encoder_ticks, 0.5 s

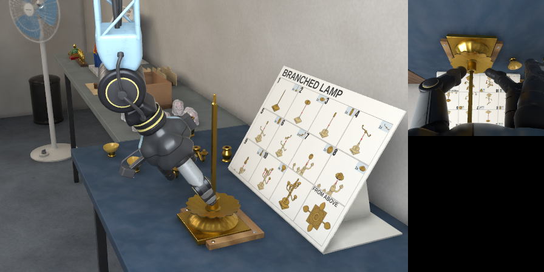R joints 15 43 15 136 9 -31 -106, 640 -5 88, 55 3 -84, -1 100 3, 41, tips 0 -33 176, 30 109 169, 0 31 178, -30 110 168. Torso joints 574. Base. Camera 293 -820 522, 37 86 -34, 92 -39 1
2222,2537,2216,3592,2146,1694,842,41,0,-33,176,30,109,169,0,31,178,-30,110,168,574,0,0,2048

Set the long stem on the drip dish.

2237,2506,2276,3583,2189,1798,928,57,0,-41,176,30,124,157,0,39,178,-30,124,157,574,0,0,2048
